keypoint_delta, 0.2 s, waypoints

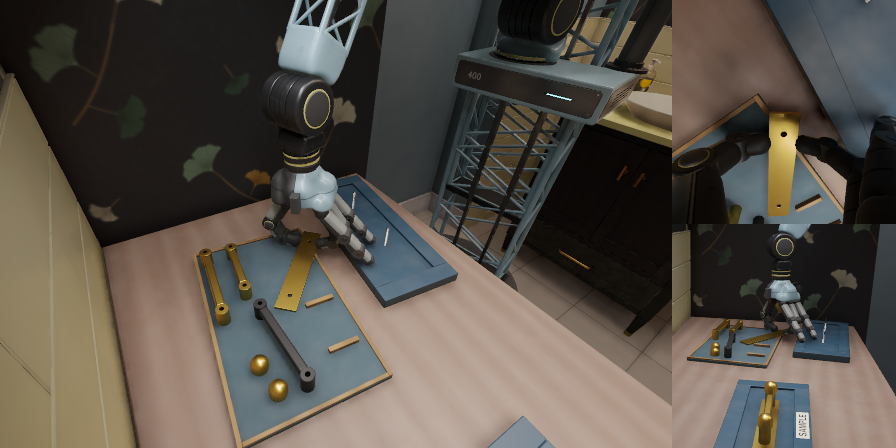R -31 444 500, 6 100 -1, 98 -6 -17, 29, tips 0 -28 158, 30 118 163, 0 24 159, -30 120 161. Base. Camera 461, 3 61 79, 100 -5 0

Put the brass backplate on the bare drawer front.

R500496498515499502485501507t500502499i500502499m500497500r500501499 B500500500
